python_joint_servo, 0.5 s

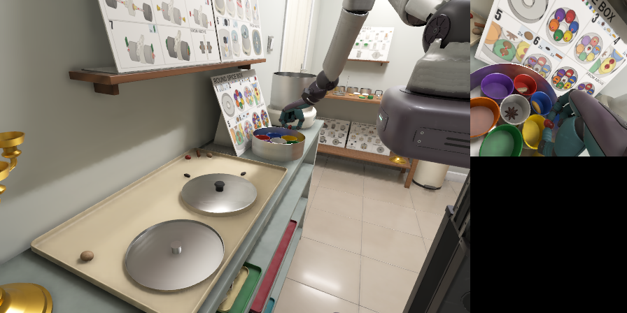R joints 56 61 -2 92 -85 -25 49, 428 -408 80, 0 0 -100, 97 -25 0, 5, tips 18 31 106, 19 56 107, 7 44 64, -10 42 57, -22 41 52. Torso joints 865. Base. Camera 199 620 400, 38 -84 -40, -90 -43 4
arm.servo_j([0.972, 1.067, -0.034, 1.598, -1.480, -0.441, 0.858])
arm.gripper.move(0.005)
arm.move_thumb(0.018, 0.031, 0.106)
arm.move_index(0.019, 0.056, 0.107)
arm.move_middle(0.007, 0.044, 0.064)
arm.move_ring(-0.010, 0.042, 0.057)
arm.move_little(-0.022, 0.041, 0.052)
torso.move(0.865)
base.move(0.000, 0.000, 0.000)

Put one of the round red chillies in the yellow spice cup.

arm.servo_j([0.975, 1.150, -0.024, 1.552, -1.402, -0.436, 0.772])
arm.gripper.move(0.001)
arm.move_thumb(0.018, 0.032, 0.105)
arm.move_index(0.020, 0.052, 0.105)
arm.move_little(-0.021, 0.041, 0.052)
